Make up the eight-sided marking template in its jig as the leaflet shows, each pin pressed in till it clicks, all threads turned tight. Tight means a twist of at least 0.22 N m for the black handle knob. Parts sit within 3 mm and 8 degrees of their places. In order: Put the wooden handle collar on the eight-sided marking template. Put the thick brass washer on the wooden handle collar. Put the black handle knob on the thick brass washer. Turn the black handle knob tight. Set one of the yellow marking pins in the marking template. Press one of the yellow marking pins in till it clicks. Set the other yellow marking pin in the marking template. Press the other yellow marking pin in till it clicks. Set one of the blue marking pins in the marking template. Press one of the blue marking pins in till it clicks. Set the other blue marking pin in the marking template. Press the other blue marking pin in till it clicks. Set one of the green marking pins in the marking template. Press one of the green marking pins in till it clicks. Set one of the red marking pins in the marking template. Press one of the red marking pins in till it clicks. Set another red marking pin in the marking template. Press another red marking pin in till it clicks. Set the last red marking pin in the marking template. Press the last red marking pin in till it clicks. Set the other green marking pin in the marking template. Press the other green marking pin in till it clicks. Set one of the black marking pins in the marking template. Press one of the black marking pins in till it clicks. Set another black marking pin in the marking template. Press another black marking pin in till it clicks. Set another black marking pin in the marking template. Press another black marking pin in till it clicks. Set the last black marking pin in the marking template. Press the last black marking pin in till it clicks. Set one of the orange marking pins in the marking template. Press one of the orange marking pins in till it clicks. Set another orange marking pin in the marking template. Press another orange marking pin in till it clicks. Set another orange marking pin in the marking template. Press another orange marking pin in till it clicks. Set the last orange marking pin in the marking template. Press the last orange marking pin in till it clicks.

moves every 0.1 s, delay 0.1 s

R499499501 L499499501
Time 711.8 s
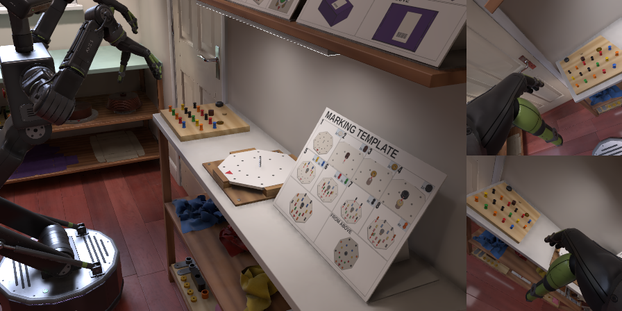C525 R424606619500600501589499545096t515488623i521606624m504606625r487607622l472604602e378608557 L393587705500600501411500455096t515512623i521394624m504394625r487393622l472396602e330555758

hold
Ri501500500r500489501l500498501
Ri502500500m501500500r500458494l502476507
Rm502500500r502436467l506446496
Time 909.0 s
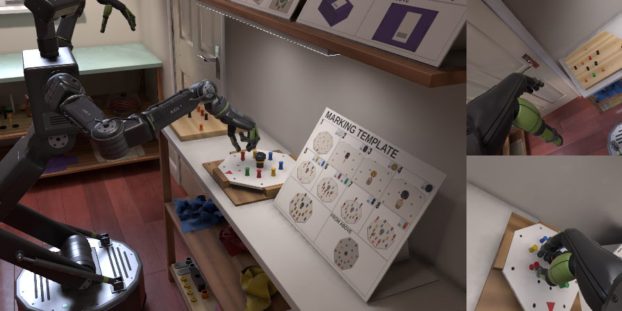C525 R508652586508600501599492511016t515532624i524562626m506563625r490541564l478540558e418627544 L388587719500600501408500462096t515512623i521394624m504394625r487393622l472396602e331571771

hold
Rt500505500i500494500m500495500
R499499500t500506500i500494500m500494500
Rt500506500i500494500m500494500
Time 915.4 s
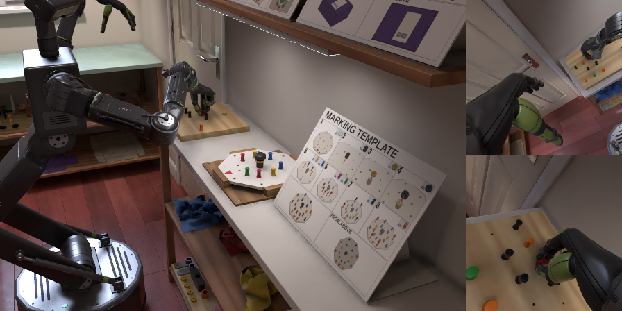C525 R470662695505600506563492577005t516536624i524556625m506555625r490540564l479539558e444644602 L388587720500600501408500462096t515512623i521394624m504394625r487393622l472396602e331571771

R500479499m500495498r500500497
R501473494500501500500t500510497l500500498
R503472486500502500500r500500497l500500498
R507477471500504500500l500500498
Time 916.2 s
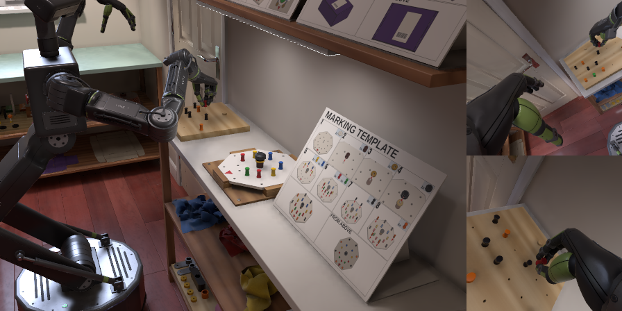C525 R474648678506600506570492571005t515536624i524556625m506555625r490541558l479540553e445637591 L388587720500600501408500462096t515512623i521394624m504394625r487393622l472396602e331571771

R514499447500510500500
R514500447500511501500l500501499
R514500447500511500500r499501499e483493461
R514500448499511500500e482491462
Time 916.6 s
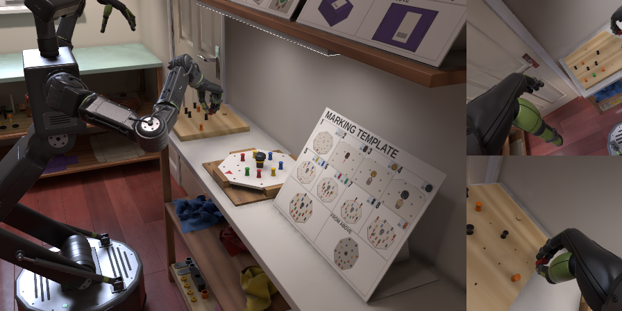C525 R481648655507600505580492560005t515536624i524556625m506555625r490542556l478541551e439637573 L388587720500600501408500462096t515512623i521394624m504394625r487393622l472396602e331571771

R514500448499512500500
R513499448500512500500
R513499448500512500500
R514500447500512500500
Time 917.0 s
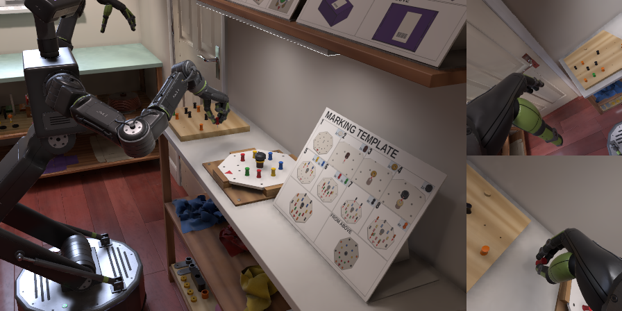C525 R487648632508600504589491545005t515536624i524556625m506555625r490542556l478542551e430633557 L388587720500600501408500462096t515512623i521394624m504394625r487393622l472396602e331571771

R514500448500512500500
R514500448499511500500
R514500448499511500500
R514500448500511500500
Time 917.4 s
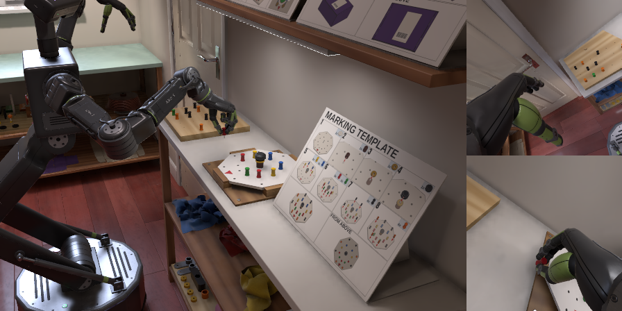C525 R493648609508600502595492529005t515536624i524556625m506555625r490542556l478542551e421629546 L388587719500600501408500462096t515512623i521394624m504394625r487393622l472396602e331571771

R514499449500510500500
R514500448499509500500
R513502449499508500500t501511497i498493498m500495498r500501500
R512504454500506499500
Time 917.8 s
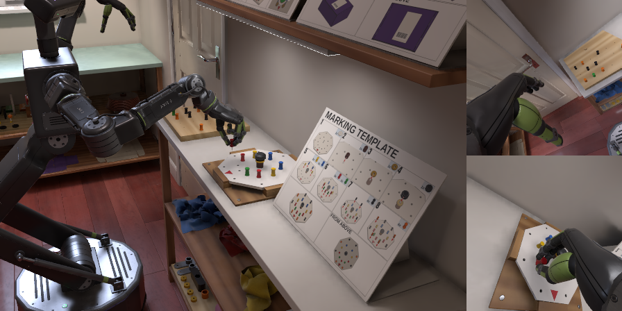C525 R500649587508600501599492515005t515536624i524556625m506555625r490542556l478542551e413624539 L388587719500600501408500462096t515512623i521394624m504394625r487393622l472396602e331571771

R510506461500505500500t501513496m499494497
R506508474i499492497
R503510487t501514495
R501506496m500494497
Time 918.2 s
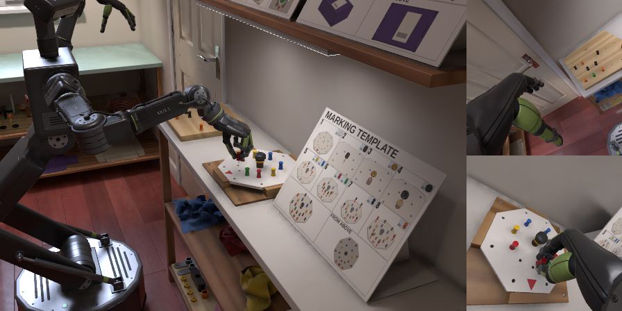C525 R504651570508600501599492507004t515536624i524556626m506555625r490543556l478542551e409621536 L388587719500600501408500462096t515512623i521394624m504394625r487393622l472396602e331571771

R500502499500501499500
R499499501
hold
Rt502515495i497491497m500493497
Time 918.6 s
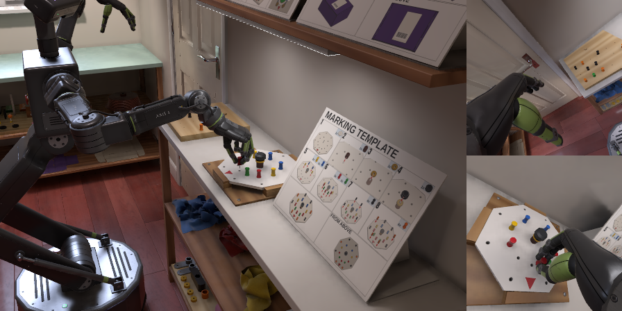C525 R504653568509600501599491506003t515537624i525555625m506555625r490543556l478542551e408620536 L388587719500600501408500462096t515512623i521394624m504394625r487393622l472396602e331572771

R499499503t503518493i497490496m499491496
R499499505
R499502504i497489495
R499504502t503518493m500492496
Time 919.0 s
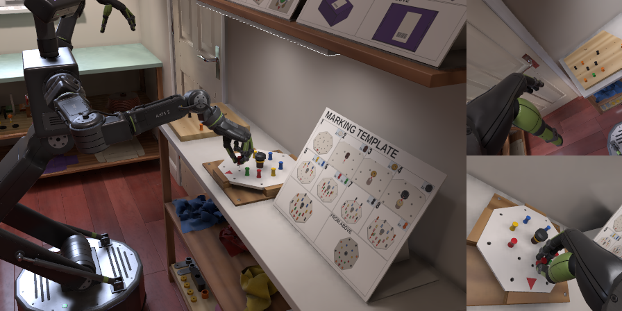C525 R504653569509600501599491506003t515537624i524555626m506554625r490543556l478542551e408620536 L388587719500600501408500462096t515512623i521394624m504394625r487393622l472396602e331572771

R499505501
R499506501
R499507500i497487495m500495497
R499508500
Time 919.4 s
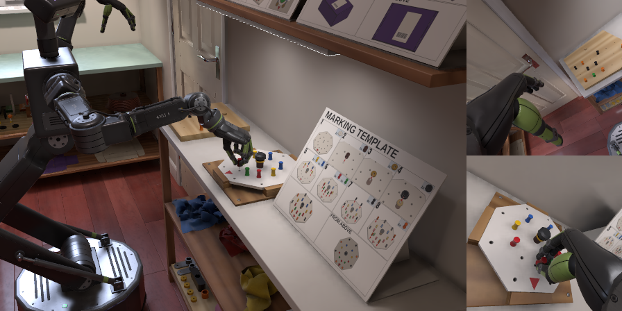C525 R504656569509600501599491507002t516538624i524556626m506553624r490543556l478542551e408620536 L388587719500600501408500462096t515512623i521394624m504394625r487393622l472396602e331571771

R499509501t501515494i497487495m500496498
R499510501t501517494i497486494
R499510501
hold
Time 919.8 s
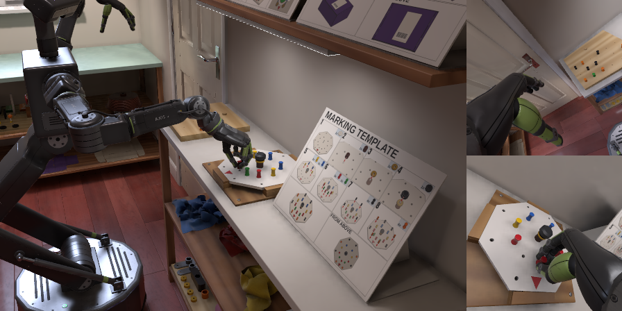C525 R504658569510600501599490506001t516538623i524557626m505553624r490543556l478542551e407620535 L387587720500600501408500462096t515512623i521394624m504394625r487393622l472396602e331571771

hold
R500502501t501513495i497490496m500497498
R500499501t500504499i499497499m500499500
R500497501t500499500i500501500m500501500
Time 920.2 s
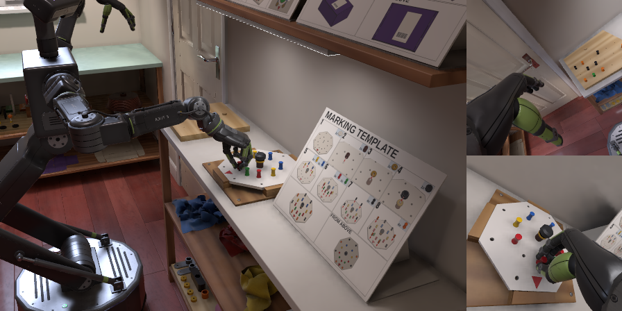C525 R504658569509600501599491506002t516538624i524557626m505553624r490543556l478542551e407620535 L387587719500600501408500462096t515512623i521394624m504394625r487393622l472396602e331571771

R500494501t500497500i500503500m500503500
R502485501t500495500i500504500m500505500
R503477501
R502482501
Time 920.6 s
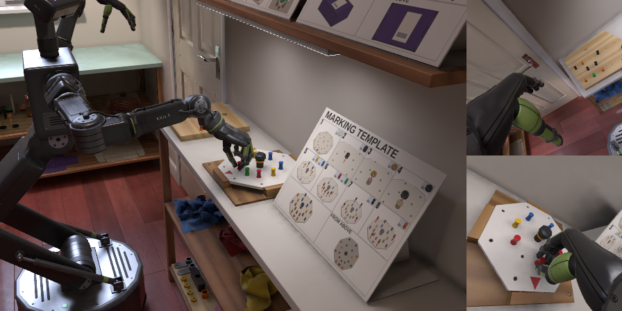C525 R505656569509600501599491507008t515535624i525560626m505556624r490543556l478542551e408620536 L388587719500600501408500462096t515512623i521394624m504394625r487393622l472396602e331571771

Ri500501500m500503500r500499502l500499502
Rr500497504l500499503
Ri499501500m501503501r500498506l501498506
Rt500499501r500499504l500499504
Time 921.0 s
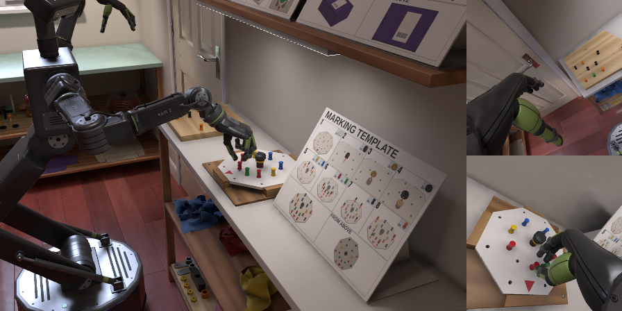C525 R505651569509600501599491507013t515532624i525562626m505560624r490542558l478541552e409621537 L388587719500600501408500462096t515512623i521394624m504394625r487393622l472396602e331571771

Rl500500503
R499498502m500501500r500500502l500500502
R500498503
R500499502r500500502
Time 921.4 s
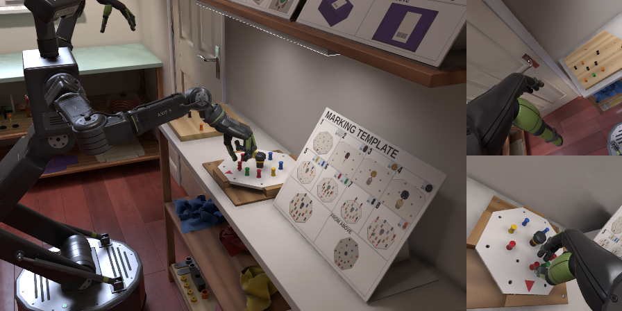C525 R505652569509600501599491507016t515531625i524563626m506562625r490540562l478540557e409621537 L388587719500600501408500462096t515512623i521394624m504394625r487393622l472396602e331571771

Rr500500502l501500501
Rr500500502l501500501
Rr500500502
Rt500506499i500494499m500495500l500499501
R499500500
